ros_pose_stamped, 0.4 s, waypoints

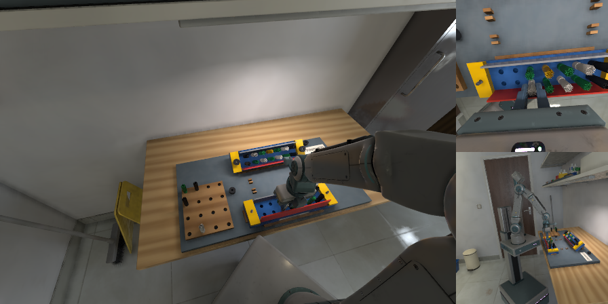R 301 198 89, 0 -1 -100, 80 -60 0, 16. Base. Head 40 50. Camera -18 200 671, 49 41 -77, 64 -77 0
pose: {position: {x: 0.3006, y: 0.1977, z: 0.0890}, orientation: {x: 0.893, y: 0.449, z: -0.003, w: 0.001}}
gripper: {position: 0.0163}
base: {forward: 0.0000, left: 0.0000, turn_left: 0.000}
head: {pan: 0.699, tilt: 0.877}

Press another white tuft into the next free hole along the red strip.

pose: {position: {x: 0.3010, y: 0.1975, z: 0.0720}, orientation: {x: 0.893, y: 0.449, z: -0.001, w: 0.001}}
gripper: {position: 0.0004}
